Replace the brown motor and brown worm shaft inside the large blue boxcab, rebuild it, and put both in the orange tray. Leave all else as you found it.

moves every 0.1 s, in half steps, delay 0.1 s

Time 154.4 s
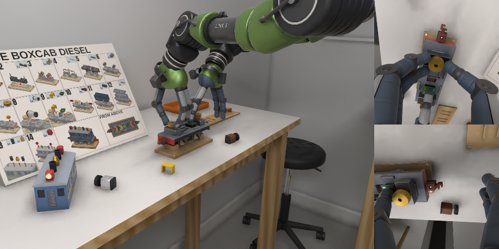C519 R512573482491599490562513577126t500423644i512574646m488574646e596493455 L488568452504600498415504552019t500519645i512483646m488483647e544496370

Rt500511505 Lt500481491m500513494
R506512498t500511505 L502498500500496500500t500480491i500515494m500514494
Rt500512505 L500498498500470500500t500480491i500515494m500515494
L496498498500438498500t500479491i500516494
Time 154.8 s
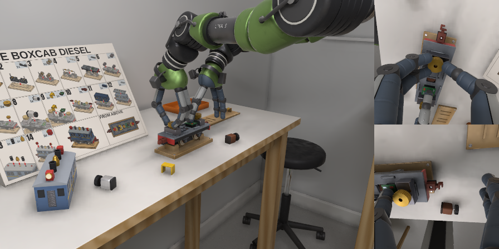C519 R512573482491599490562513578126t500423645i512574646m488574646e596493455 L488568452504600498415504552013t500516644i512485645m488486645e544496370

L496498498500400498500
L498496496500376500500
Rt500513504 L500498496498362500500t500481491i500515494
L502498496498358500500t500482492m500515494
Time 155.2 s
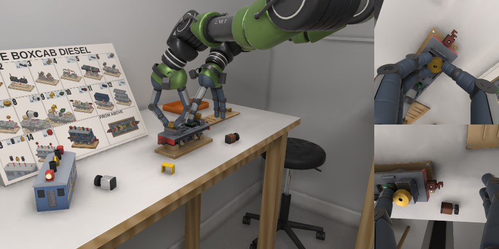C519 R512573482491599490562514577126t500424645i512574646m488574646e596493455 L488568452506600500400506503013t500516644i512485645m488486645e542494376

L502498496498358500500t500483493i500514495
Rt500513505 L504498496498358500500t500484493i500513495m500514495
L504498496498356500500m500513495
L504498496498356500500t500485494
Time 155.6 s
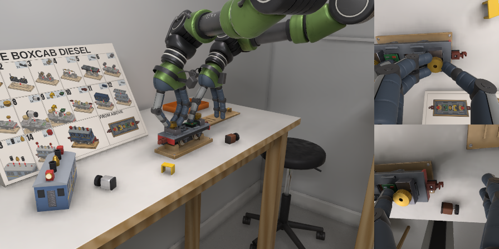C519 R512573482491599490562514577126t500424645i512574646m488574646e596493454 L488568451504600504434506425013t500516644i512485646m488486646e536488388

L504498498498358500500i500512495
L504498498498358498500t500486494
Rt500514505 L504498500498358498500
L504498500500356498500i500511496m500512495
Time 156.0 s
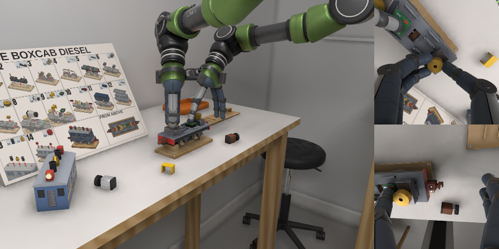C519 R512573482491599490562514577126t500424645i512574646m488574646e596493454 L489568451499600505506505400013t500516644i512485646m488485646e528481396

L504498500500356498500
L504498502500356498500
L504498502500358498500
Rt500514505 L502498502500358498500
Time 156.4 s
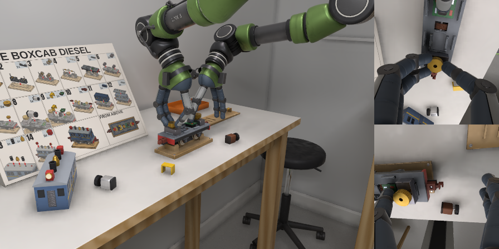C519 R512573482491599490562514577126t500424645i512574646m488574646e596494454 L489568451496600503581505441013t500516644i512485646m488486646e524481393

L502498502500358498500
L502498502502356498500
Rt500514505 L500498504502356500500
L500498504502356500500
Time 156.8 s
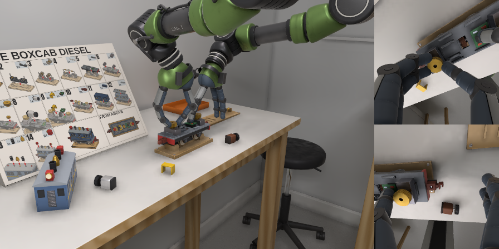C519 R512573482491599490562514577126t500424645i512574646m488574646e596493454 L489568452495600498597505525013t500516644i512485646m488485646e528488383

L498498504500358500500
Rt500514505 L498498502502360500500
L498498500502374500500
L498498498502396502500
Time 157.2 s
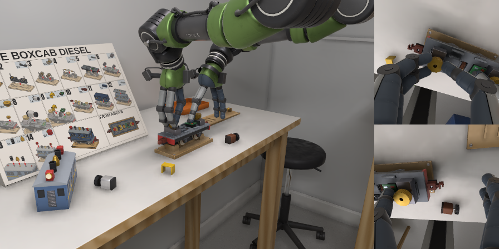C519 R512573482491599490562514577126t500425645i512574646m488574646e596493455 L489568452499600495532505595013t500516644i512485646m488485646e537494373

L500500498502436502500
L500500498500470502500
hold
Rt500515505
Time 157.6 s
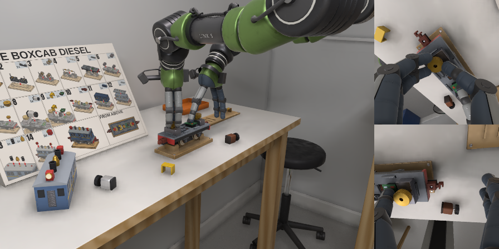C519 R512573482491599490562514577126t500425645i512574646m488574646e596493455 L488568452502600496485504599014t500516644i512485646m488486645e541496369

Li500512495
Lt500489496i500509497m500509497
L500498498500502502500t500496499i500503499m500503499
L500498500500510500500t500501500i500499500m500499500
Rt500514505 L502500502500534500500t500502500i500498500m500498500
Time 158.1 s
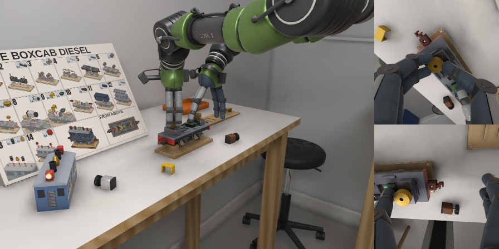C519 R512573482491599490562514577126t500425646i512574646m488574646e596493455 L488568452501600496484504599014t500516644i512485646m488486646e541496369

L502500504500562500500t500503500i500497500m500496500
L502500502500596500500i500497500
L502498500500622500500m500497500
L504498500500636500500i500497500m500497500
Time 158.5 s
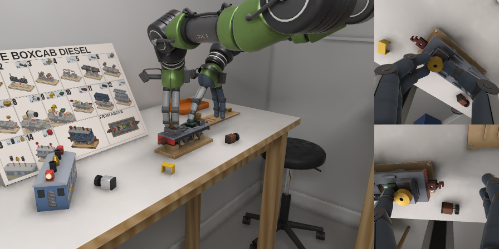C519 R512573482491599490562514577126t500425646i512574646m488574646e596493455 L489568452500600495509505599020t500519644i512482646m488483646e539495371

L504498498502642500500t500502500m500497500
L504498498502642500500t500502501m500497501
L504498496500644498500t500502501i500498501
L502498498500644500500t500502501
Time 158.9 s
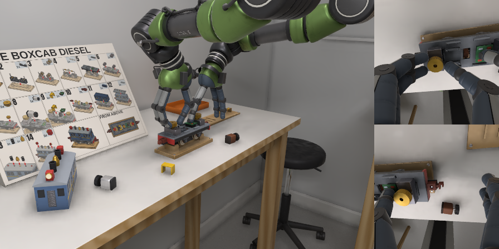C519 R512573482491599490562514577126t500425646i512574646m488574646e596493455 L489568452496600498586505551025t500521645i512479646m488479646e530490380

L502498496498644500500
L500500496498642500500
L500498498498642500500
L500498498498642498500
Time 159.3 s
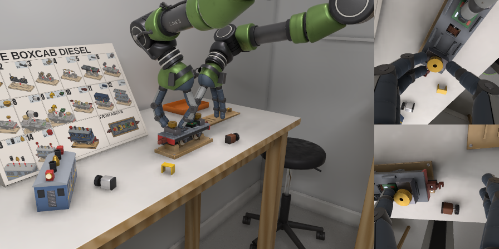C519 R512573482491599490562514577126t500425646i512574646m488574646e596493455 L489568451495600502594505466028t500523646i512477647m488478647e524482391

L500498498498644500500
L500498496498644500500
L498498496500644500500
L498498498500642500500
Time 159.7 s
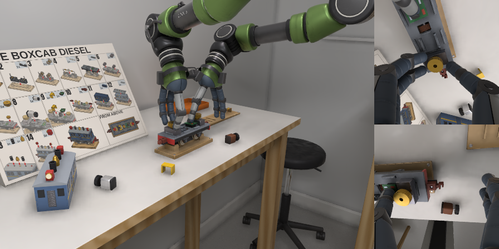C519 R512573482491599490562514577126t500425646i512574646m488574646e596493454 L489568451499600505533505406028t500523646i512477647m488478647e526479397

L498500498500642502500
L498500500500642502500
L498500500498644502500
L498498502500644502500
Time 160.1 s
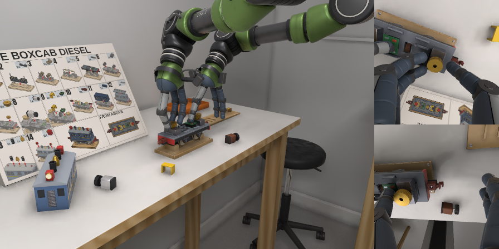C519 R512573482491599490562514577126t500425646i512574646m488574646e596493454 L488568451503600505448506415028t500523646i512477647m488478647e534486391

L498498502500644502500
L500500502502642502500
L500500502502640502500
L502500502502624502500
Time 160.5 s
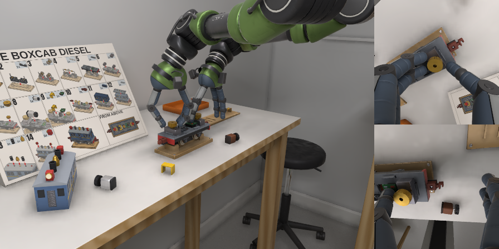C519 R512573482491599490562514577126t500425646i512574646m488574646e596493455 L488568451506600500401506487028t500523646i512477647m488478647e541493379

L502500502502602502500
L502500500502564502500
hold
hold
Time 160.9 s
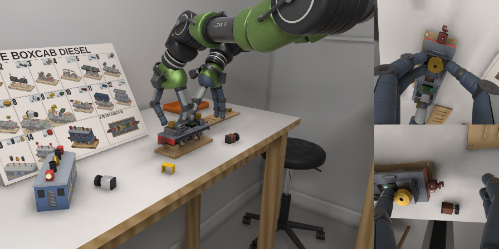C519 R512573482491599490562514577126t500425646i512574646m488574646e596493455 L488568452504600497413505550028t500523646i512477647m488478647e544496371

hold
L502500500500500500500
Rt500514504 Lt500496500i500505500m500504500
Lt500495500i500506500m500505500
L500500498t500495500m500505500
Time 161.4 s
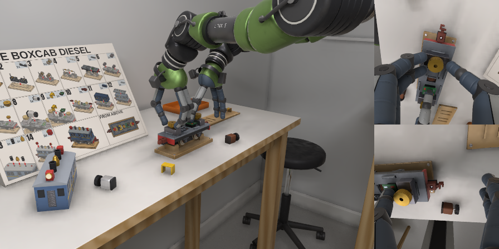C519 R512573482491599490562514577126t500425646i512574646m488574646e596493455 L488568452504600498415505553027t500523646i512478647m488478647e544496370

Lt500496499i500504499m500503499
Rt500514505 Lt500487495i500510496m500510497
Lt500485494i500512496m500511496
L502500500500496500500t500488495i500509497m500509497
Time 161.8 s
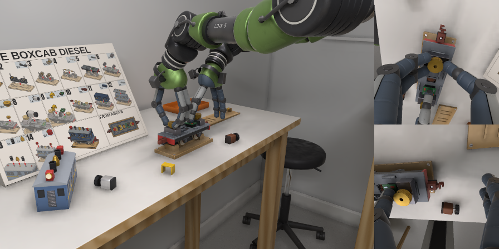C519 R512573482491599490562514577126t500425645i512574646m488574646e596493455 L488568452504600498415505553017t500518645i512484646m488483646e544496370

L500498500500468500500
L498498500500436500500
L498498498500400500500m500509497
L500498498500376500500
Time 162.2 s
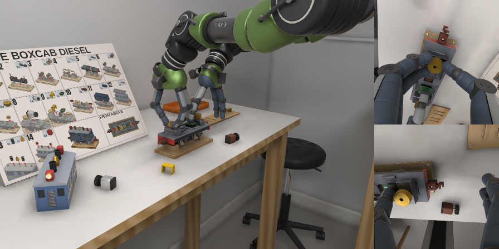C519 R512573482491599490562514577126t500425645i512574646m488574646e596493455 L488568452505600498410505544014t500516644i512486646m488484646e544496372

L502498498498362500500t500488496i500508497
L502498496498358500500t500493498i500505498m500507498
L502498496498358500500t500491497i500506498m500508497
L504498496498356500500t500490496i500507497m500509497
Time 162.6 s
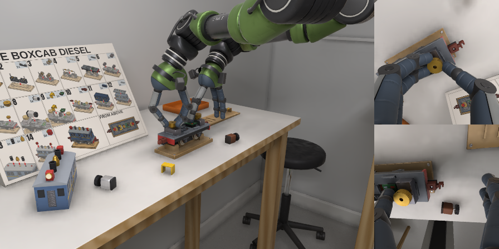C519 R512573482491599490562514577126t500425645i512574646m488574646e596493455 L488568451505600502408505460014t500516644i512486646m488484646e540492382

Rt500514506 L504498498498356500500t500489496i500508497m500510496
L504498498498356500500
L504498500498358498500t500490496
L504498500500358498500m500509497
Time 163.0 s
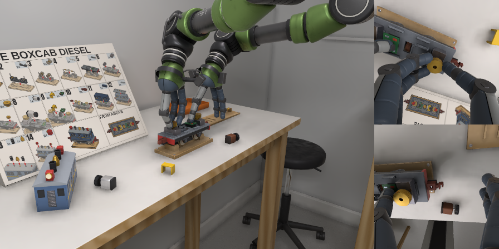C519 R512573482491599490562514577126t500424646i512574646m488574646e596493455 L489568451501600505473505404014t500516644i512486646m488484646e532484393

L502498500500358498500t500494498i500504499m500506498
L502498500500356498500t500492497i500505498m500507497
L502498500500356498500t500493498i500504499m500506498
Rt500514504 L504498500500356498500t500492497i500506498m500508497
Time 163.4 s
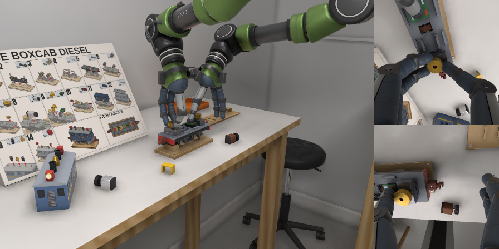C519 R512573482490599490562514577126t500425646i512574646m488574646e596493455 L489568451498600505547505412014t500516644i512486646m488484646e525479396

L502498502500358498500t500490496i500508497m500510497
L502498502500358498500t500488495i500509496m500511496
Rt500514504 L502498502500356500500
L500498502500356500500t500489496i500509497
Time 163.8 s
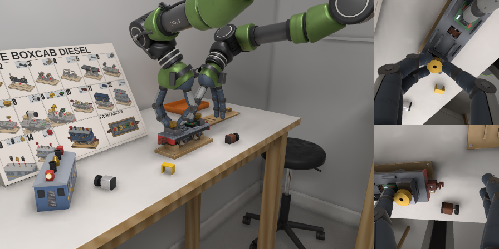C519 R512573482491599490562514577126t500425646i512574646m488574646e596494454 L489568452496600500600504491014t500516644i512485646m488484646e525484389

L500498502502356500500
L498498502502356500500t500488496m500511496
Rt500514505 L498498502502356502500
L498498502502358502500
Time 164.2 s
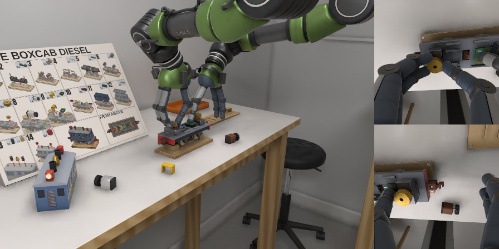C519 R512573482491599490562514578126t500425645i512574646m488574646e596494454 L489568452498600496570505572014t500516644i512486646m488484646e532491377

L498498500502374502500t500490496i500508497m500510496
L498498498502396502500t500491496m500509497
L500500498502434504500t500492497i500507498
Li500506498m500508497
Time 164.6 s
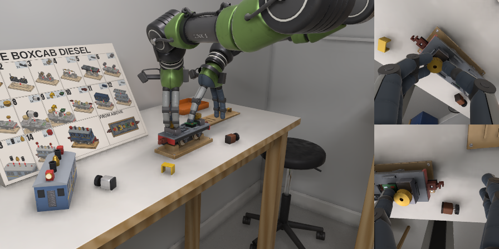C519 R512573482491599490562514577126t500425645i512574646m488574646e596493454 L488568452502600495498505600014t500516645i512486646m488484646e540496370

Lt500491497
Li500507497m500508497
hold
Rt500513505 Lt500493497i500505498m500506498
L502498500500504502500t500498499i500502499m500502499
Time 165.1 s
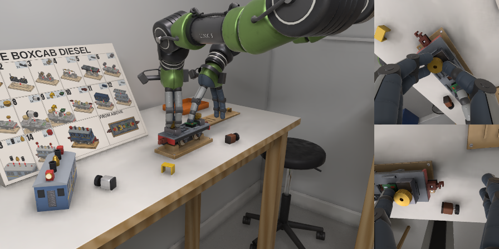C519 R512573482491599490562514577126t500425645i512574646m488574646e596493455 L488568452502600496484504599014t500516645i512486646m488484646e541496369

L502498500500510502500t500501500i500499500m500499500
L502498502500534502500t500502500i500498500m500498500
Rt500514505 L502500504498562502500t500503500i500497500m500497500
L502500502498598502500t500504500i500496500m500496500
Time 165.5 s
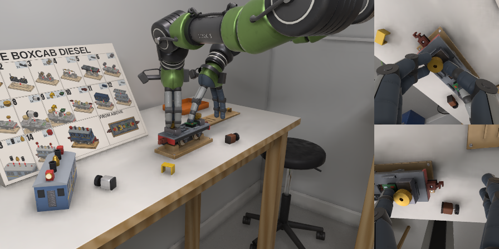C519 R512573482491599490562514577126t500425645i512574646m488574646e596493455 L489568452501600496491504600018t500518645i512484646m488483646e541496369

L502498500500622502500t500503500
L502498498502638500500m500498500
L504498498502642500500t500501500i500497500m500499500
L502498498502642500500t500501500m500499500
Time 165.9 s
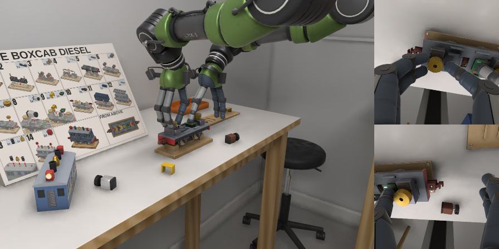C519 R512573482491599490562514577126t500425646i512574646m488574646e596493455 L489568452497600496565505576025t500522645i512480646m488479646e535493375

L504500498500642500500t500502500
L502500496498644500500
L502498496498644498500t500501501m500499501
L500498496498644498500
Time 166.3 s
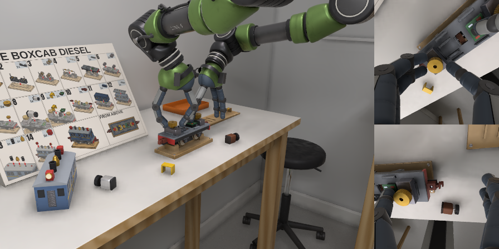C519 R512573482491599490562514577126t500425646i512574646m488574646e596493455 L489568451495600500599505509028t500523645i512478646m488478646e527486386

L500498498498642500500
L500498498500642500500
L500498498500642500500
L500498496498644500500
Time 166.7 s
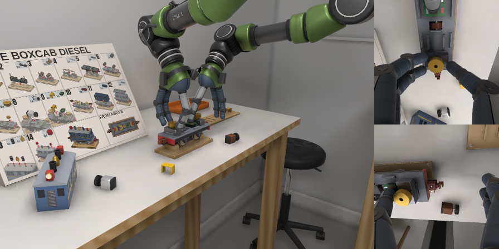C519 R512573482491599490562514577126t500425645i512574646m488574646e596493454 L489568451497600504562505422029t500524646i512478646m488478647e524479395

L498498496498644502500
L498498498498644502500
L498500498500642502500
L498500500500642500500
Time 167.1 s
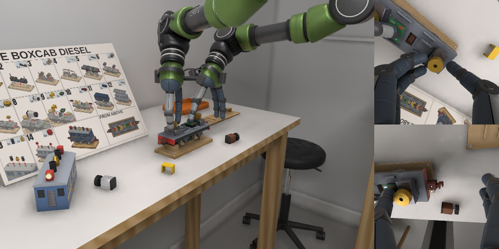C519 R512573482491599490562514577126t500425645i512574646m488574646e596493454 L488568451501600505489505401029t500524646i512478646m488478647e530482395

L498500500500642502500
L498498502500644502500
L498498502500644502500
L498500502500642502500
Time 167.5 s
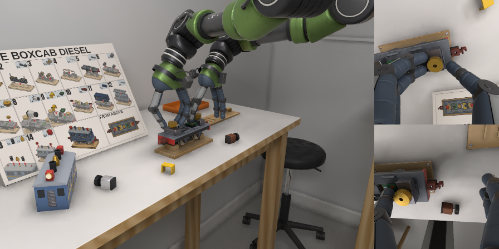C519 R512573482491599490562514577126t500425645i512574646m488574646e596493454 L488568451505600502411506455029t500524646i512478646m488478647e538490385

L500500502500640502500
L502500502502624502500
L504500502502602502500
L502500500502564502500
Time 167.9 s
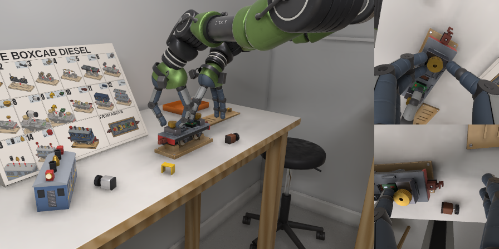C519 R512573482491599490562514577126t500425645i512574646m488574646e596493455 L488568452505600498406506535029t500523646i512478646m488478647e543495374

hold
hold
hold
hold
hold
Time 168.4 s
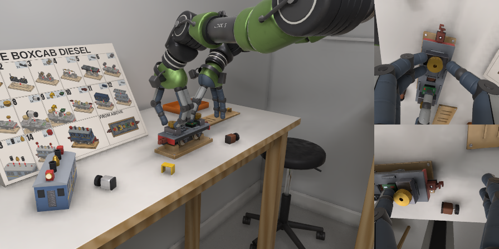C519 R512573482491599490562514577126t500425646i512574646m488574646e596493455 L488568452504600498415505553029t500523646i512478646m488478647e544496371

hold
L502502500
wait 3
Lt500495500i500503501m500505500
Lt500494500i500504501m500506500
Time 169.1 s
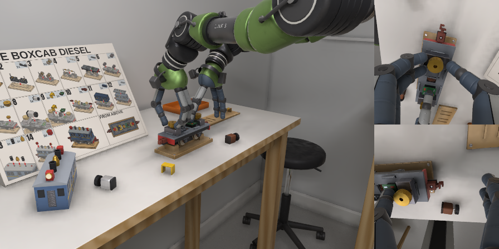C519 R512573482491599490562514577126t500425646i512574646m488574646e596493455 L488568452504600498415505553029t500523646i512478646m488478647e544496371

Lm500506500
Lt500498499i500501499m500502499
Rt500515505 L500500500500496500500t500493498i500505498m500506498
L500498500500470500500t500490496i500507497m500508497
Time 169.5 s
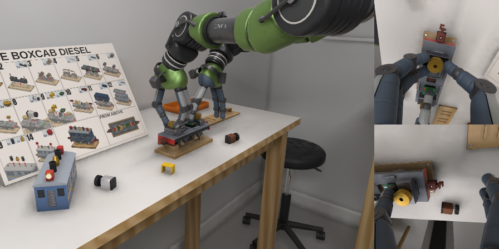C519 R512573482491599490562514577126t500425646i512574646m488574646e596493455 L488568452504600498415505553019t500518646i512481647m488483647e544496371

L498498498500436500500t500491497m500507498
L500498498500400500500i500505499
L500498496500376500500t500492497i500506499m500506498
L502498496500362500500t500491497m500507498
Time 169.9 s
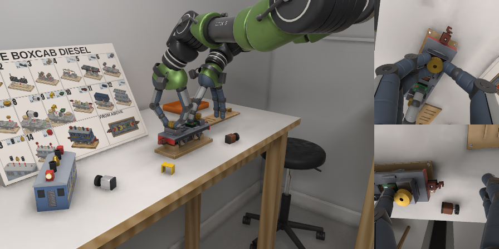C519 R512573482491599490562514577126t500425646i512574646m488574646e596493455 L488568452505600499403505523015t500516645i512483646m488485646e543495374

L502498496498358500500t500490496i500507498
L504498496498358500500m500508497
L504498496498358500500
Rt500514504 L506498496498356500500t500491497i500506498m500506498
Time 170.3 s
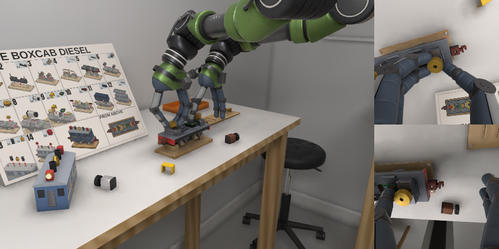C519 R512573482491599490562514578126t500425646i512574646m488574646e596493455 L488568451504600503419505441014t500516645i512484646m488485646e538490385

L506498498498356498500t500492497i500505498
L506498498498356498500
L506498500500358498500m500505498
Rt500513505 L506498502500358498500
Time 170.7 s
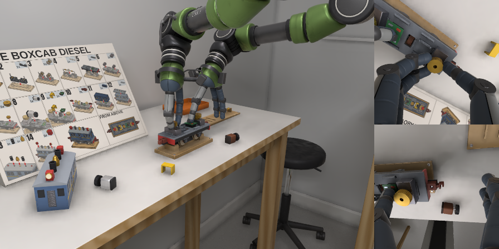C519 R512573482491599490562514578126t500425645i512574646m488574646e596493454 L488568451501600505484505401014t500516645i512484646m488485646e530482395

L506498502500358498500m500506498
L506498502500356498500t500491497
L506498504500356498500i500506498m500507498
L504498504500356498500t500490497i500507498
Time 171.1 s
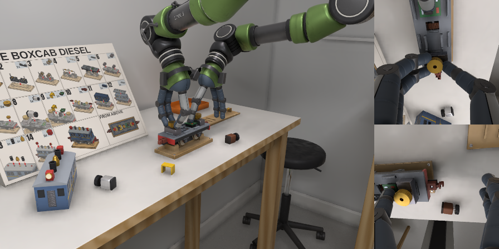C519 R512573482491599490562514577126t500425645i512574646m488574646e596493454 L489568451496600503574505432015t500516645i512484646m488485646e524480395

L502496504500358498500t500491497m500508497
L502498504502358498500
L502498506502358498500t500493497i500506498m500507497
L500498506502356500500m500506498
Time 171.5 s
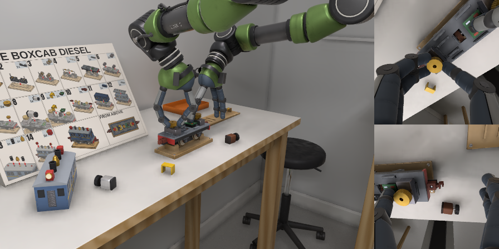C519 R512573482491599490562514577126t500425645i512574646m488574646e596493454 L489568451495600499599505514014t500516645i512484646m488485646e527486385

L500498504500356500500t500494498i500505498
L498498504500356500500
L498498502502360500500t500493498i500506498
L498498500502376500500
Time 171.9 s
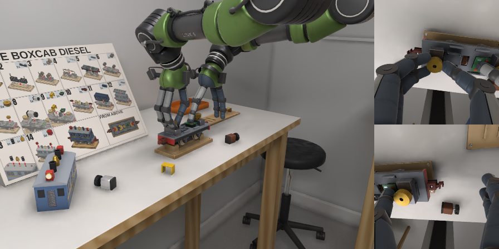C519 R512573482491599490562514577126t500425645i512574646m488574646e596493455 L489568452498600495551505586015t500516645i512483646m488485646e535493375

L500498498502398500500t500494498i500505498m500505498
L500498498502436502500t500495498i500504499m500504499
Lt500496498i500503499m500503499
Lt500495498m500504499
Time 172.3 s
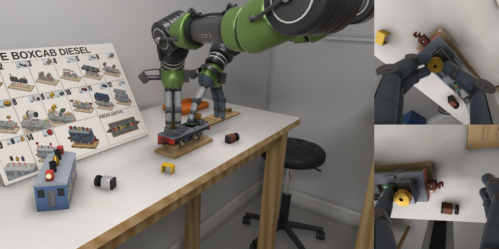C519 R512573482491599490562514577126t500425645i512574646m488574646e596493455 L489568452501600496489505599015t500516645i512484646m488485646e541496369

L502500500500498500500m500503499
Lt500494498i500504499m500504499
hold
Lt500495499i500503499
L502500498500502500500t500498500i500501500m500501500
L502500498500510500500t500501500i500499500m500499500
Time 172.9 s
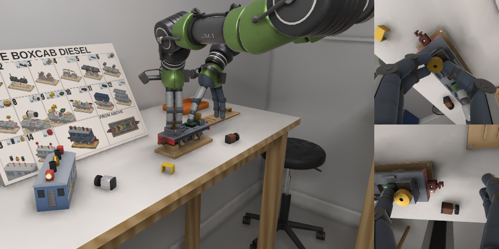C519 R512573482491599490562514577126t500425645i512574646m488574646e596493455 L489568452501600496485504599015t500517645i512484646m488485646e542496369

L502500500500534500500t500502500i500498500m500498500
L502500504500562500500t500503500i500496500m500496500
L502498502500596500500t500504500i500495500m500495500
L502498502500622500500
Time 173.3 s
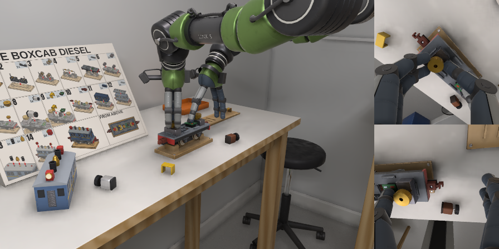C519 R512573482491599490562514577126t500425645i512574646m488574646e596493455 L489568452500600496503504600019t500519645i512482646m488483647e540496370

Rt500514505 L504498498500636500500i500498500m500496500
L504498498500642500500t500502500
L504498498500642500500
L502498498500644498500
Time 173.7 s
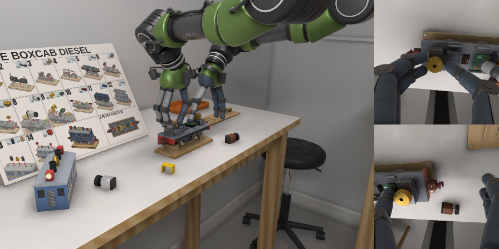C519 R512573482491599490562514577126t500425645i512574646m488574646e596493455 L489568452497600496565505576026t500522646i512478646m488479647e533492377

L502498498500644498500
L502498496500642498500
L502498496500642500500
L502498496498642500500
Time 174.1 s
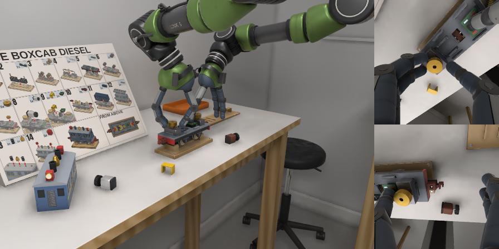C519 R512573482491599490562514577126t500425645i512574646m488574646e596493454 L489568451495600501600505498028t500523646i512478646m488478647e525484389

L500498498498644500500
L500498498498644500500
L500498498498644500500
L498498498500642500500i500499500
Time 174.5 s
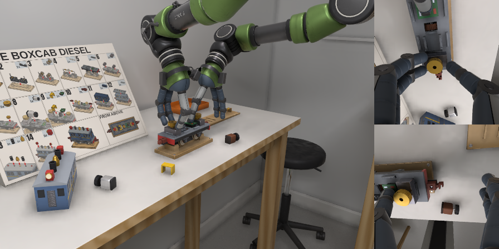C519 R512573482491599490562514577126t500425645i512574646m488574646e596493454 L489568451497600504562505421028t500523646i512478646m488478647e525479396

L498498498500642500500
L498500498500642502500
L498500498498644502500
L498500500500644502500
